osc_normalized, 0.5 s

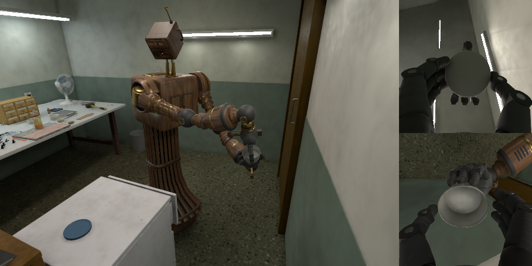R 725 -46 143, -10 39 -91, -62 70 37, 98, tips 0 -59 145, 23 56 146, 0 56 146, -23 56 146. L 719 -34 109, 36 -65 66, 77 61 18, 73, tips 0 50 145, 23 -35 147, 0 -41 147, -23 -37 147. Camera 1253 -885 634, -67 64 -38, 69 72 -2

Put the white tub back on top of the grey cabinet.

[0.000, 0.000, 0.000, 0.000, 0.000, 0.014, -0.34, 0.000, -0.061, 0.000, 0.000, -0.103, 0.000, 0.000, -0.014, 0.006, 0.000, -0.096, 0.000, 0.000, 0.000, 0.000, 0.000, 0.000, 0.000, 0.07, 0.000, 0.000, 0.000, 0.000, 0.000, 0.000, 0.000, 0.000, 0.000, 0.000, 0.000, 0.000]
